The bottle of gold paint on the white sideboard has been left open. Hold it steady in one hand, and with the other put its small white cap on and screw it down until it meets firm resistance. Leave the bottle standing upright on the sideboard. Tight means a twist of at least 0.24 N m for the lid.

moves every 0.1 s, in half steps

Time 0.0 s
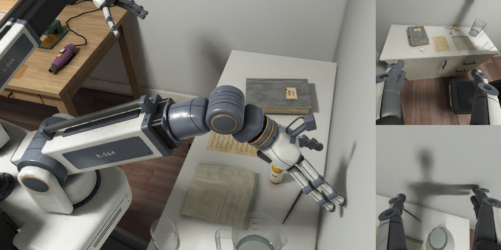C547 R553653359576564487493487401126t500425646i512574647m488574647e484623372 L438662527565563458451493413126t500575645i512426647m488426647e387629531

R499498498 L499498498
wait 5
R497496500
R497494500
hold
R497496500
R497498500
hold
R499500498 L497500500
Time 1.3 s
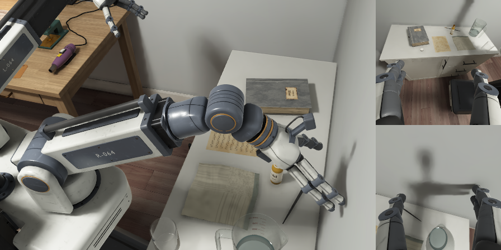C547 R553652359576564487493487401126t500425646i512574647m488574647e483623372 L438662527565563458451493413126t500575645i512426647m488426647e386629531

R499510498e500512500 L497510500e500512500
R497526500e500528500 L498526501e500528500
R497542500e498544501 L500542500e500542500
R498546501e500548500 L500548500e500548500
R500546500e500548500 L499546498e500548500
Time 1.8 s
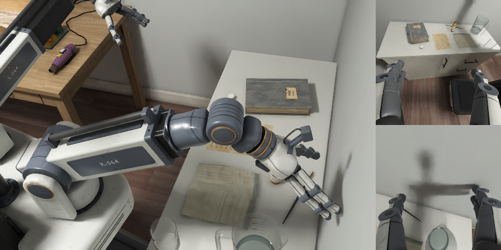C547 R553660359576564487493487401126t500425646i512574647m488574647e483631372 L438670527565563458451493413126t500575645i512426647m488426647e387637531

R499534498e500538500 L497532500e500536500
R499516498 L497516500
hold
hold
hold
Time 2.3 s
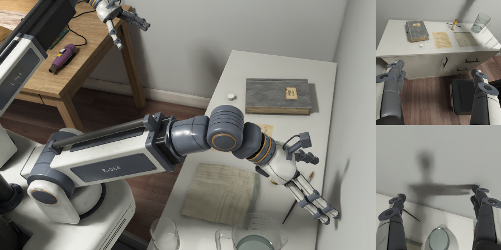C547 R553665359576564487493487401126t500425646i512574647m488574647e483635372 L438674527565563458451493413126t500575645i512426647m488426647e386641531

hold
hold
R497502510497494502500t500507500i500493500m500493500 L504502492t500492500i500508500m500508500
R497508525492486506500t500512500i500488500m500488500 L510508484499500498500t500488500i500512500m500512500
R496516549485474510500t500511500i500489500m500489500 L522520473499498496500t500489500i500511500m500511500
R495522571477464513500t500509499i500490499m500490499 L531528462498498494500t500491500i500511500m500511500
